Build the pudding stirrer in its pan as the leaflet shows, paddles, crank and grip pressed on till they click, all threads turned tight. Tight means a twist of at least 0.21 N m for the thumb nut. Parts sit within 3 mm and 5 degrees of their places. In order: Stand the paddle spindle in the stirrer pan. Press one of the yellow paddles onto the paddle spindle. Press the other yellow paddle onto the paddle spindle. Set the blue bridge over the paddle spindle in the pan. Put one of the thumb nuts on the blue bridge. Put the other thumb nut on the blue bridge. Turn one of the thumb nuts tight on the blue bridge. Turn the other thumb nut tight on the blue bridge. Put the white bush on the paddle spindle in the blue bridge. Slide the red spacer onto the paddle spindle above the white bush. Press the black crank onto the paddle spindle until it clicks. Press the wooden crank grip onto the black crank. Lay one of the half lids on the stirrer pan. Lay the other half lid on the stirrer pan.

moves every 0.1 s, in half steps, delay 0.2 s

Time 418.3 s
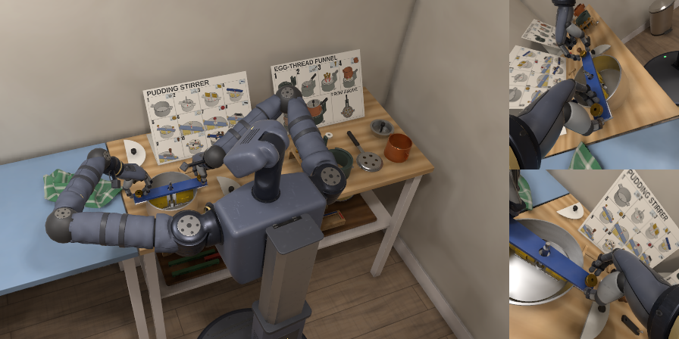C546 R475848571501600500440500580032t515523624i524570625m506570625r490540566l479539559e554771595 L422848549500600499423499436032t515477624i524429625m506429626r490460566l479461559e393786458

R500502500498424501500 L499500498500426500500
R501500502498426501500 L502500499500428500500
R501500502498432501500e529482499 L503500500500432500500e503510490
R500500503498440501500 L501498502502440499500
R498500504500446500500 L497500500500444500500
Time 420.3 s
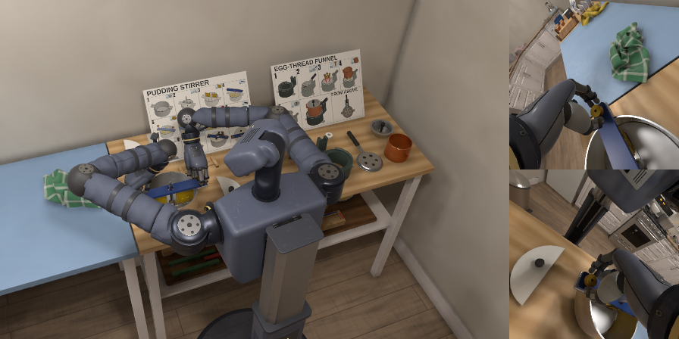C546 R475848571500600499537499407026t515526624i524567625m506566625r490540566l479539560e539794592 L422848550500600501594500535026t515474624i524434625m506434626r490460566l479461559e400777498

Rm500499499 Lt500499500i500501500m500502499
Rt500503500i500500499m500498499 Lt500492499i499503499m500504498r500500499
Rt501510498i499498499m500495498r500500498l500500498 Lt501487497i499505498m500506497r500500497l500500497
Rt501512498i499497499m500494498r500500497 Lt501485496i499507497m499507497l501500497
Rt501508498l501500497 Lr500500497
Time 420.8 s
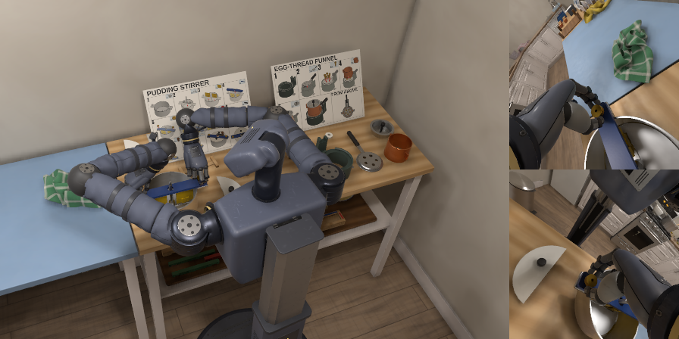C546 R475848571500600500538500407023t515527624i524565625m506564626r490540566l479539559e539793592 L422847549500600500593500536022t515473624i524436626m507436626r490460565l479461559e400777498

R500500500500510500500t501508498i500495499r500500497l501501497 L500500500500510500500i499508498m499509497r500500497l501499498
R500500500501550502500r500500497 L500500500500550500500t501486497l500500498e490490470
R501500502501590502500t501509498m500493498l500500498 L500500500500588500500m500508497r500500497l500500498
R503500500500608500500i499495499r500500497l500500498e596498536 L500500500502604499500r500500497l500500498e477496415
R501500502500610500500t501511497m499492497l500500498 L500500500502606499500
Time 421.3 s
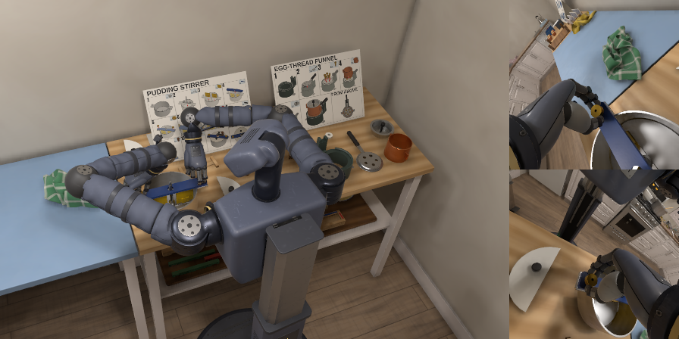C546 R475848571500600501503501400021t515528624i524564625m506564626r490540561l479540555e548794596 L422848549500600500600500500020t516473624i524437625m505438625r490460561l479461555e398776492

R501500502500608500500t502513496i499494498m499491496r500501497l500501498e593472518 L502500499500604500500t499486496r500499498l500499498
R501500502498604501500l500501498e577452510 L502500499500598500500e488520390
R500500500500588503500t502512497e554438502 L502500499502584499500
R500500500500572503500t501512497m500492497r499501498l500501499 L502500499502570499500t498486496r499499499l500499499
R501498502500564503500e512426489 L500500500502562499500
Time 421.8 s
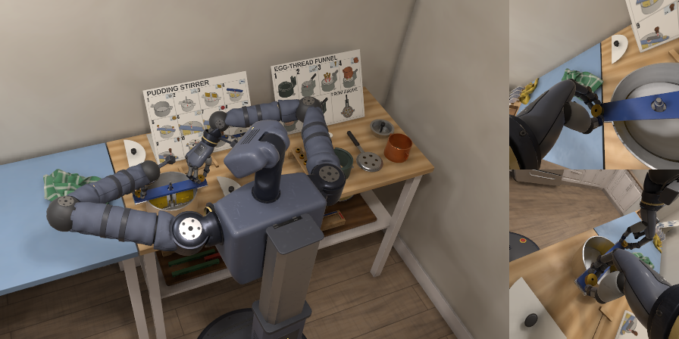C546 R475848571501600500419501441020t516529624i524564625m506564625r490541558l479541552e569784600 L422848549500600499559500420020t517472624i524437626m506438625r491459558l479460552e393779464

R503498500500560500500 L500500500502558499500
R500500500500556500500t500511497i499495499m500493497r500502499l500501499 L499500498500552500500r500499499l500499499
R500500500500552500500t500512497i499494499m500492497 L499500498499550498500
R503500500500550500500 L500500500499550498500
R502500499500554500500e488492497 L500500500499550498500t498487496r500499499
